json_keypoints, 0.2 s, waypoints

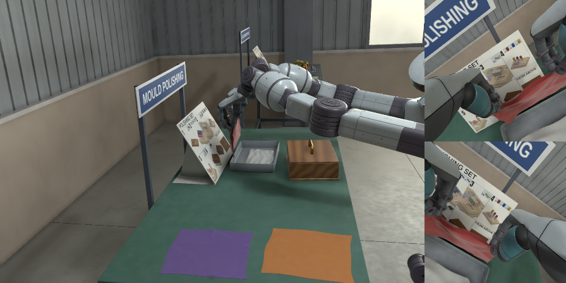R 960 -434 201, 0 0 -100, 100 -1 0, 0, tips 22 51 152, 29 68 154, 6 66 153. L 963 -248 199, 0 0 -100, -100 1 0, 0, tips 20 -51 154, 32 -58 154, 6 -60 154. Base. Camera 627 1549 733, 22 -92 -31, -98 -21 -6
{"right": {"points": [959.9, -434.0, 321.2, 949.6, -434.3, 201.2, 969.6, -434.5, 201.1], "thumb": [21.6, 51.0, 151.7], "index": [29.3, 67.9, 154.0], "middle": [5.6, 65.6, 152.7]}, "left": {"points": [963.0, -247.1, 318.9, 952.9, -247.4, 198.9, 972.9, -247.6, 198.9], "thumb": [20.5, -50.5, 153.5], "index": [32.4, -58.3, 153.6], "middle": [6.3, -60.3, 154.2]}, "base": [0.0, 0.0, 0.000]}

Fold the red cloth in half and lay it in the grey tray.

{"right": {"points": [979.8, -433.6, 315.2, 970.2, -434.3, 195.1, 990.2, -434.5, 195.2], "thumb": [24.2, 69.3, 144.5], "index": [29.2, 54.3, 148.7], "middle": [6.0, 61.5, 150.8]}, "left": {"points": [982.0, -247.8, 312.9, 972.9, -248.1, 192.8, 992.9, -248.3, 192.9], "thumb": [23.7, -76.0, 143.0], "index": [29.0, -46.5, 148.2], "middle": [6.5, -53.1, 150.4]}}
